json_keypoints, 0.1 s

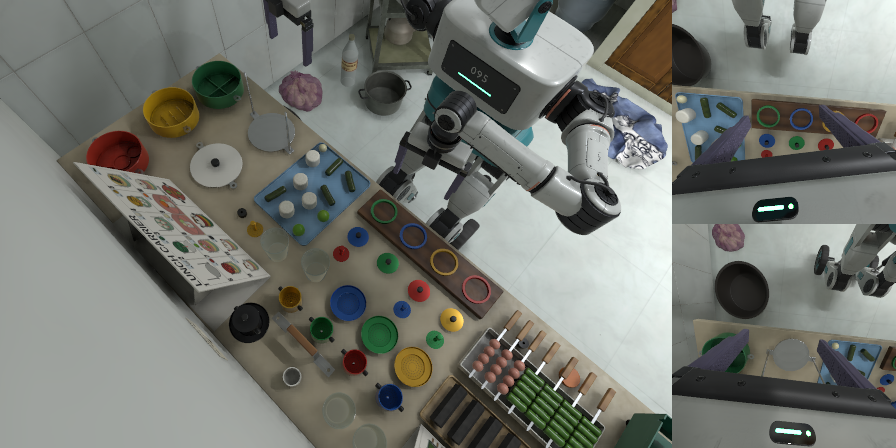R 351 -453 214, 0 0 -100, 0 100 0, 128. L 381 66 173, 0 -1 -100, -26 97 -1, 128. Base. Camera 916 258 1045, -31 -27 -91, -71 70 4
{"right": {"points": [351.0, -452.9, 334.3, 351.0, -526.6, 214.2, 351.3, -378.6, 214.5]}, "left": {"points": [380.3, 66.6, 293.3, 361.5, 137.5, 172.9, 399.8, -5.5, 173.8]}, "base": [0.0, 0.0, 0.000]}

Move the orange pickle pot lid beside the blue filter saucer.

{"right": {"points": [351.1, -452.8, 334.2, 351.1, -526.8, 214.2, 351.4, -378.8, 214.2]}, "left": {"points": [385.5, 117.8, 287.3, 365.4, 168.2, 167.5, 405.8, 68.1, 167.2]}}
